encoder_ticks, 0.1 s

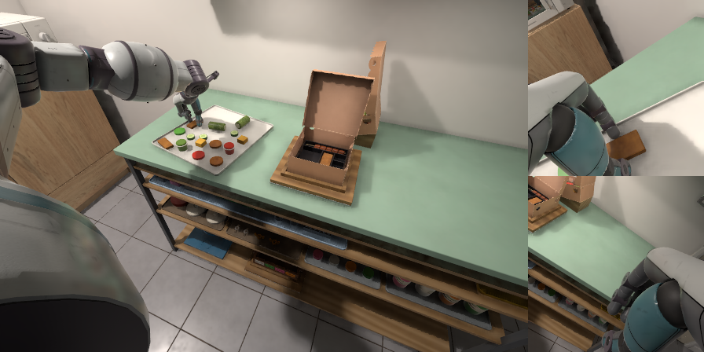R joints 149 81 -97 141 -96 70 -138, 521 -251 292, 1 0 -100, 93 38 1, 22, tips 21 36 153, 30 80 154, 6 79 154. L joints -43 100 52 78 58 -70 113, 637 867 24, 15 2 -99, 18 -98 1, 17, tips 21 -31 153, 23 -83 155, 8 -54 93. Torso joints 365. Base. Head 44 44. Camera 215 56 539, 52 50 -69, 69 -72 0
3743,2971,947,3657,956,2848,476,22,21,36,153,30,80,154,6,79,154,1564,3183,2645,2935,2705,1251,3338,17,21,-31,153,23,-83,155,8,-54,93,365,0,0,2048,2548,2548

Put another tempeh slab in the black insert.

3743,2968,947,3656,955,2848,478,22,21,37,153,30,80,154,6,79,154,1559,3186,2642,2931,2706,1256,3341,1,21,-34,153,23,-78,155,8,-54,93,365,0,0,2048,2548,2547
